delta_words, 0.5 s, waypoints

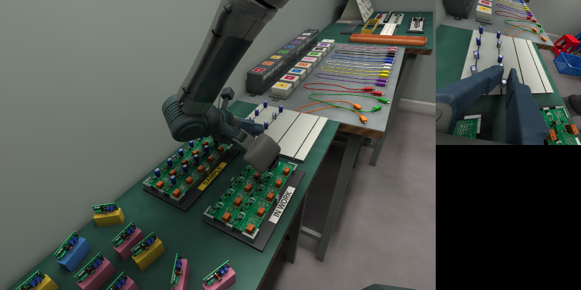R 73 373 572, 65 52 55, 65 -2 -76, 11. Base. Camera 424, -5 59 81, 100 9 0

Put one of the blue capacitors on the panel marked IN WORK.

R right 4 up 25 near 14 tipaway 2 cw 17 tipleft 19 close 10 B500500500
